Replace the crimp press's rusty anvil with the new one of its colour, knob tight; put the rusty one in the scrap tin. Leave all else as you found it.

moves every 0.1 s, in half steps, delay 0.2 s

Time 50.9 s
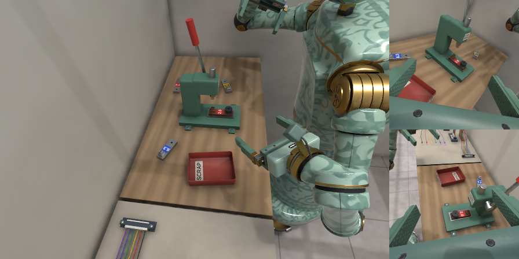C548 R544576428459551424409467527110e549606511 L532603340460529587589490545110e588650303

hold
B499502500
B496506499
B492513498
R503498497 B488519496
L503500497 B485525495
B482530495
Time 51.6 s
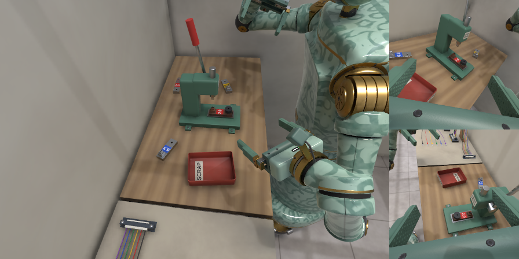C548 R546576423459551424410467527110e552606506 L534603335460529587589490544110e589650298

B479534494
B477537494
B476539493
B475541493
B475541493
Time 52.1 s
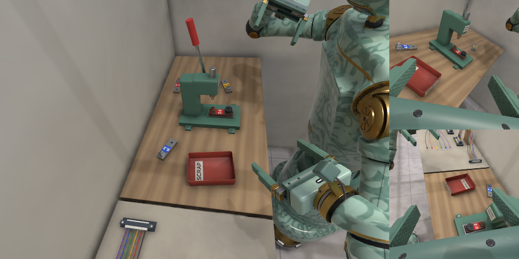C548 R554576407457551425410467529110e560606491 L540603319462529588590490542110e594650283

B476540493
B477538493
B478535494
B480531495
B484527495
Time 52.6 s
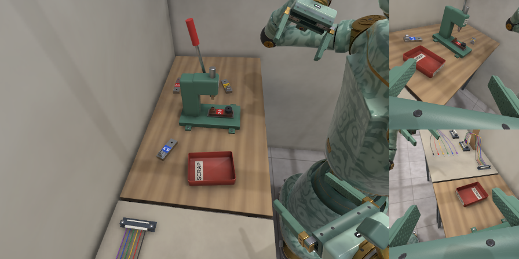C548 R563576385455551426411467531110e572606469 L547603297464529589591490540110e599650260

B487522496
B491516497
B494509499
hold
hold
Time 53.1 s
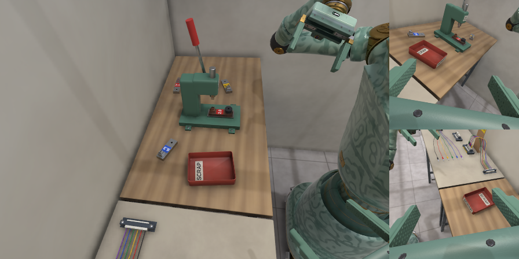C548 R568576373454551427411467533110e578606456 L550603285466529589592490538110e603650246

L500498502
hold
hold
hold
hold
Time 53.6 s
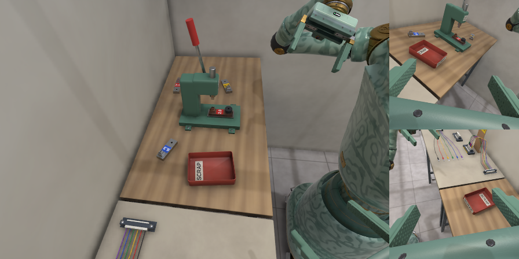C548 R568576373454551427411467533110e579606455 L551603285466529589592490539110e603650245

R496500501498502500500
R483504503494506497500
R462514509489512494500e523526520
R436526519483518493500e540540538
R415542531479524490500e555552545
R403562543478530488500e569558547
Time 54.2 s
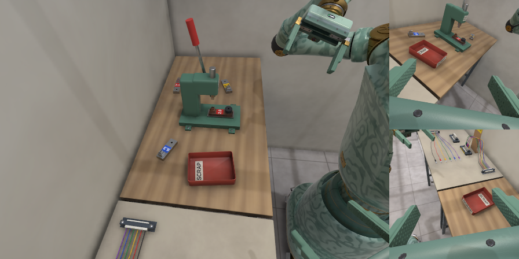C548 R563578373452549427412471538110e581609457 L551603285466529589592490539110e603650245

R399584555478534488500e584558550
R404606568480536488500e596552552
R419626579484536489500e605542549
R440638583488534490500e606530544
R465638579494528491500e601516539
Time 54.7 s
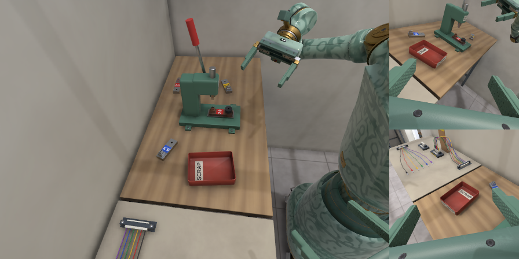C548 R538598387437541434425490565110e601623469 L551603285466529589592490539110e603650245

R487630573497524493500e590506532
R503610562497518493500e575498526
R510586547499512496500e556494518
R509554530501506496500e535494510
R505526515e515496505
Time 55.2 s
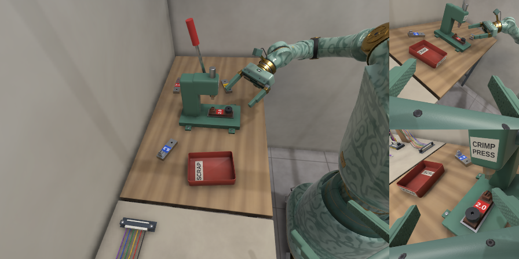C548 R529633407426542448442500582110e626627479 L551603285466529589592490539110e603650245

Re504498501
R502500500500502500500
hold
hold
R489508496502500500475
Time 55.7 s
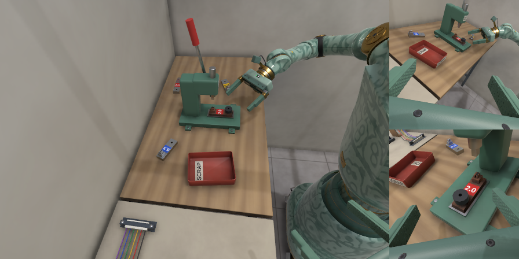C548 R531641412425544450445500584110e631626480 L551603285466529589592490539110e603650245

R475518491502500500460
R462526487500500500460
R458532484500500500476
R468524488
R483516491
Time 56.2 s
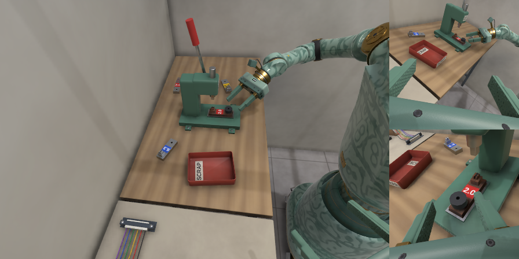C548 R524645409425544451445500584047e625632476 L551603285466529589592490539110e603650245

R494506497
hold
hold
R502498500500500500494
hold
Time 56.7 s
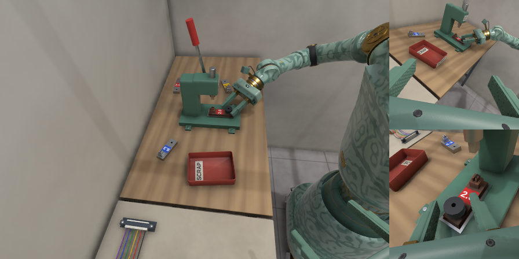C548 R521649408425544451445500584046e623633474 L551603285466529589592490539110e603650245

hold
hold
R500500500500500500460
hold
hold
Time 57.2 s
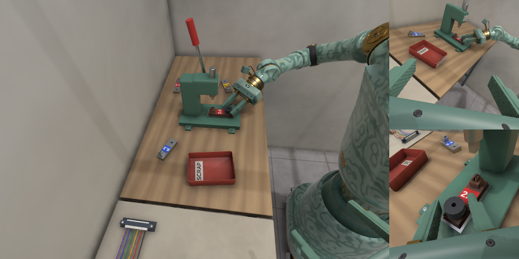C548 R521649408425544451445500584029e623633474 L551603285466529589592490539110e603650245

hold
R500500498500494500500
R502500498500482500500
R502502498500472500500
R502502498500466500500
R502502498500466498500
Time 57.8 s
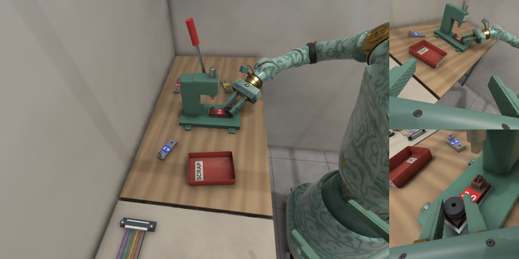C548 R521649408430544444437500578029e622631475 L551603285466529589592490538110e603650245

R500502500500466498500
R500502500500466500500
R500502500500464500500
R500502500502464500500
R500502500502466500500
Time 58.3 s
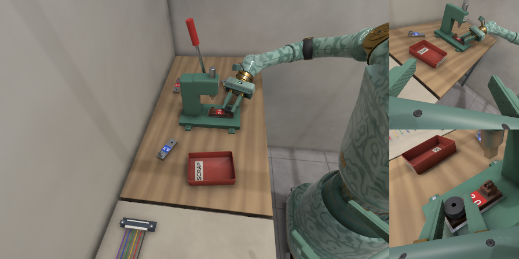C548 R522648407456544422413500549029e614626475 L551603285466529589592490539110e603650245

R500502500500466500500
R500502500500466500500
R500502502500464500500
R500504502500464500500
R500504502500466500500
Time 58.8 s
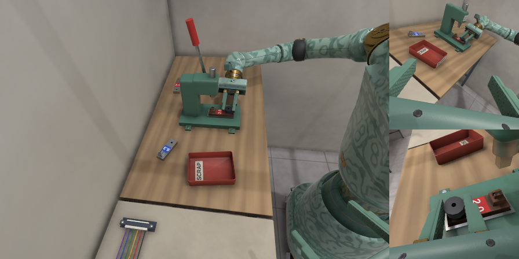C548 R522648407482544412402500521029e605625471 L551603285466529589592490539110e603650245

R500504502502466500500
R500504502502466500500
R498504502502470500500
R497504504502480500500
R497504504502492500500
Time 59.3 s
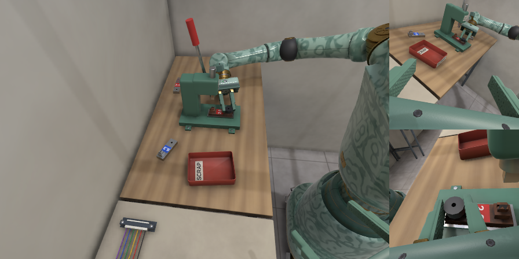C548 R523648407512544411401500487029e590618463 L551603285466529589592490539110e603650245

hold
hold
R498504502494516501510
R500504500490530500505
R508500499490536498500
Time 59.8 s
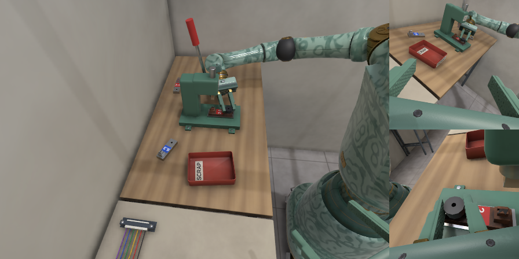C548 R523648407514542410401500484039e587617460 L551603285466529589592490538110e603650245

R513496496494536499500
R505496483498536500500
R498496465500536500500
R492498456498534500500
R487498457498532500500
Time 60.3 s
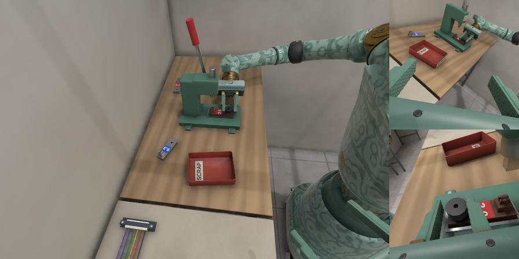C548 R523649405486539409401500516035e601625468 L550603285466529589592490538110e603650245

R478498478498534500500
R473498501498532500500
R491500529500522500500
R512500547500512500500
R522500557
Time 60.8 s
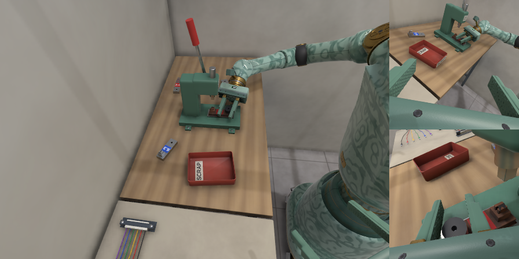C548 R518648401458538418411500546034e610630471 L551603285466529589592490539110e603650245

R525500553
R525500531
R522500500
R505500470
R485500450
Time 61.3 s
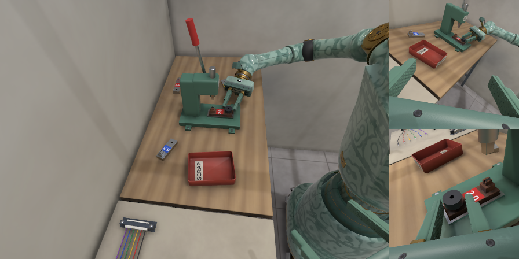C548 R524648410455537419412500548034e618628476 L551603285466529589592490538110e603650245

R479500437
R478500441
R478500466
R483500495
R497498526
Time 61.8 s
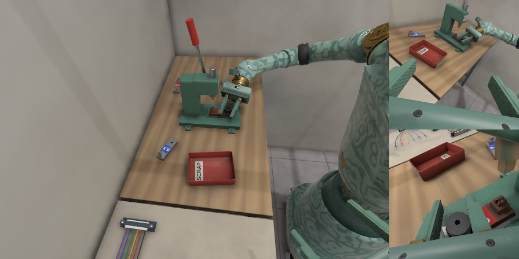C548 R518649399455538419412500548034e611630472 L550603285466529589592490539110e603650245

R518500546
R526500558
R526500556
R525500531
R522500502
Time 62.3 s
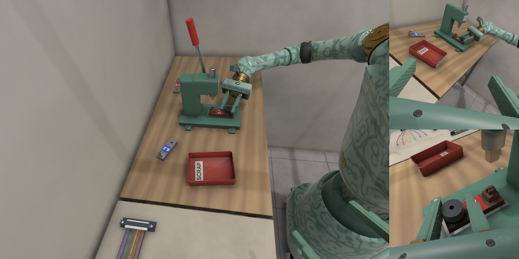C548 R522648409456537418412500548034e616629475 L551603285466529589592490539110e603650245

R505500470
R485498450e468502486
R477498435
R476498439
R478498464
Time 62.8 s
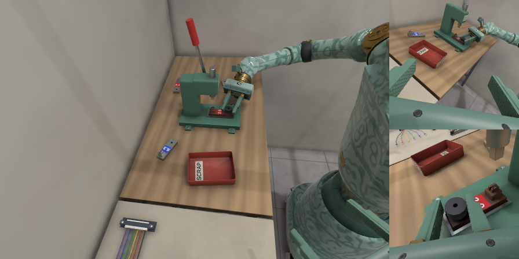C548 R521649404455538419413500549034e615628475 L550603286466529589592490538110e603650245

R483500495
R497500528
R518498548
R527498564
R528500560
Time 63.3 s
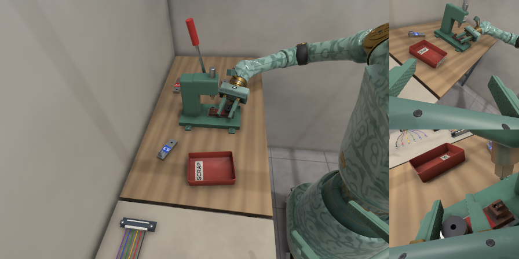C548 R518649401456537418412500548034e609629471 L551603285466529589592490539110e603650245

R526500533
R520500502
R502500468
R483500448
R475500437
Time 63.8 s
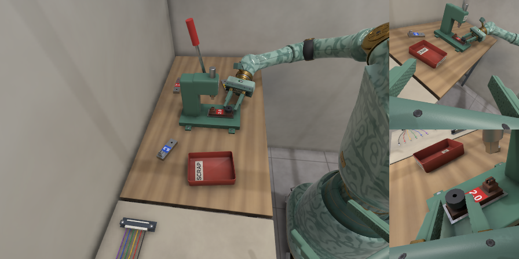C548 R524648409455537419413500548034e618627476 L551603285466529589592490538110e603650245

R475498438
R476498465
R480498496
R499498528
R519498550
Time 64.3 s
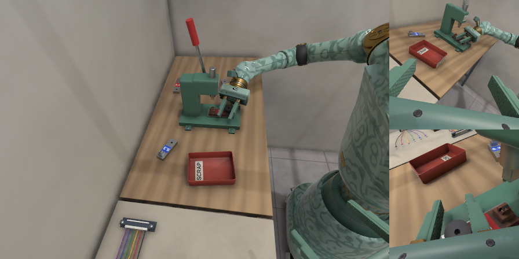C548 R517649398456538419412500548034e609630471 L551603285466529589592490539110e603650245

R529498564
R530500560
R526500533
R522500502
R504500468
